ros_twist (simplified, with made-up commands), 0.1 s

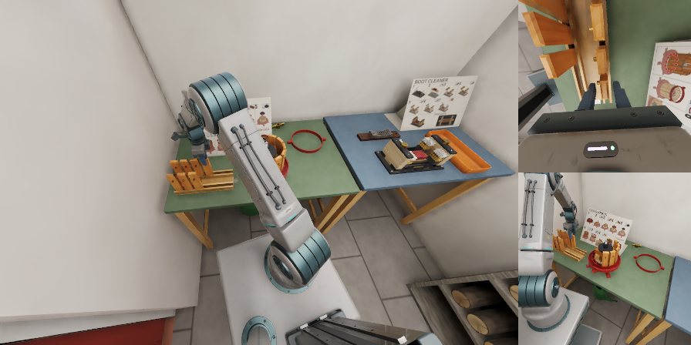R 594 199 142, 0 1 -100, 98 -21 0, 32. Base. Camera -6 127 763, 57 -19 -80, -32 -95 0

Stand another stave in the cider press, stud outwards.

twist: {linear: {x: 0.002, y: 0.001, z: -0.003}, angular: {x: 0.00, y: 0.00, z: 0.09}}
gripper: {position: 0.000}
cmd_vel: {linear: {x: 0.000, y: 0.000}, angular: {z: 0.00}}
